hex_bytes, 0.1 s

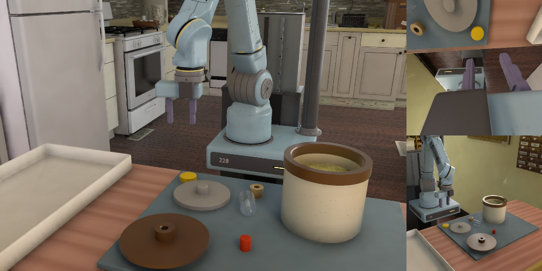R -30 271 881, 0 100 0, -98 0 17, 42. Camera 1249, 0 34 94, 100 0 0

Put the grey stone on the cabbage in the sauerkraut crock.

8BA77F8A08058027E96AA
